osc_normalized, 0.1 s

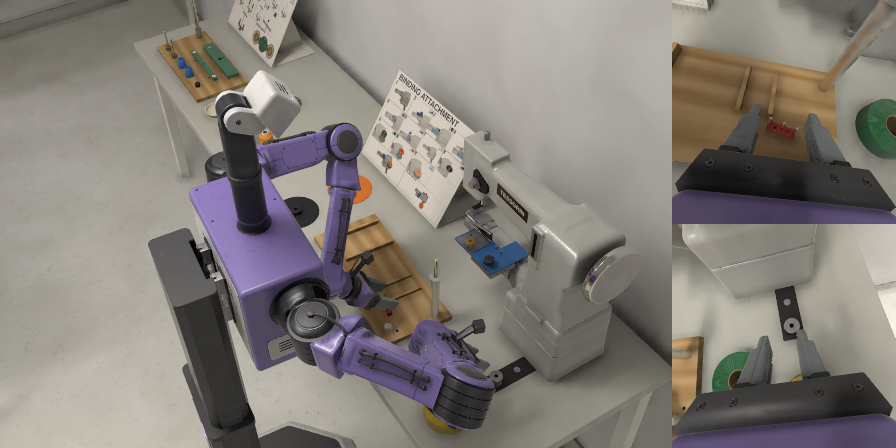R 455 -224 117, 64 3 -77, 4 -100 0, 34. L 376 81 71, 75 0 -67, 0 -100 0, 58. Base. Camera -204 -1096 1627, 26 67 -70, 91 -42 -6

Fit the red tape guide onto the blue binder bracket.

[0.000, 0.000, 0.000, 0.000, 0.000, 0.000, 0.27, 0.000, 0.000, 0.000, 0.000, 0.000, 0.000, 0.62, 0.000, 0.000, 0.000]
